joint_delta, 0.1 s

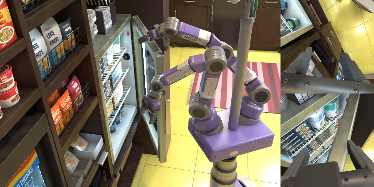R joints -71 54 8 32 -55 74 50, 372 342 771, 78 34 -53, 38 -93 -4, 94. L joints 54 -34 -14 140 -19 38 52, 98 450 449, 15 25 -96, -92 -32 -23, 71. Torso joints 246. Camera -1139 789 1437, 81 -20 -55, -28 -96 -6

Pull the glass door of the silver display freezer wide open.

R473489502506528558584500 L499501496498501500497500
